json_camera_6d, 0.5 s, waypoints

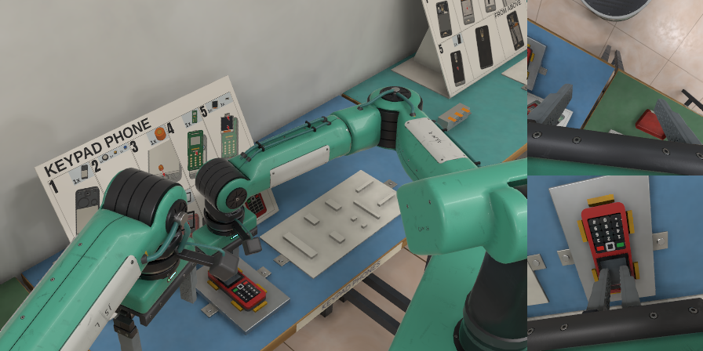R -67 175 1268, 0 76 65, -73 44 -52, 13. L -129 193 889, 0 77 64, -46 57 -68, 110. Camera 987, 0 -77 -64
{"right": {"position": [-0.067, 0.175, 1.268], "rotation": [0.682, 0.473, -0.558, -0.731, 0.442, -0.520], "gripper": 0.013}, "left": {"position": [-0.129, 0.193, 0.889], "rotation": [0.886, 0.298, -0.356, -0.464, 0.568, -0.680], "gripper": 0.110}}

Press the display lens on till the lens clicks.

{"right": {"position": [-0.067, 0.167, 1.261], "rotation": [0.683, 0.471, -0.559, -0.731, 0.442, -0.520], "gripper": 0.053}, "left": {"position": [-0.131, 0.193, 0.890], "rotation": [0.886, 0.298, -0.356, -0.464, 0.568, -0.679], "gripper": 0.110}}
